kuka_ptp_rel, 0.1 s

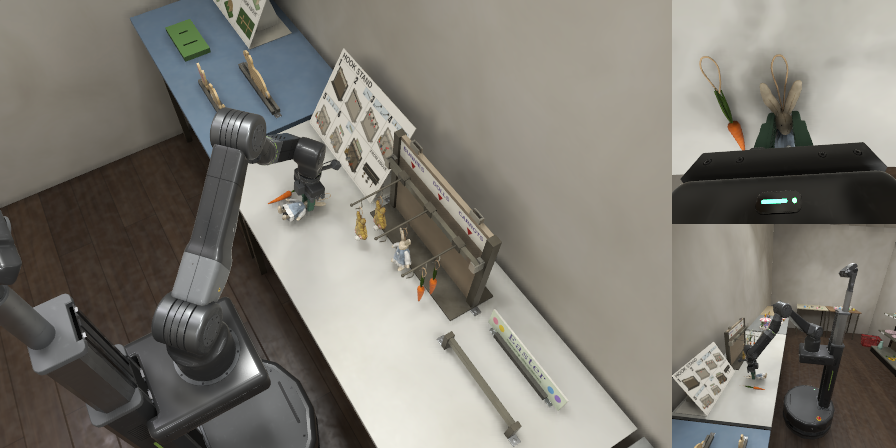R joints -42 65 68 7 52 36, 516 351 39, -13 0 -99, 4 -100 -1, 22. Torso joints 505. Base. Camera 141 -625 1456, 24 51 -83, 87 -49 -4

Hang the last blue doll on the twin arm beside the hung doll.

PTP_REL {A1 0.19, A2 -2.74, A3 4.47, A4 -1.13, A5 -4.78, A6 -1.00}
GRIP(18.8)
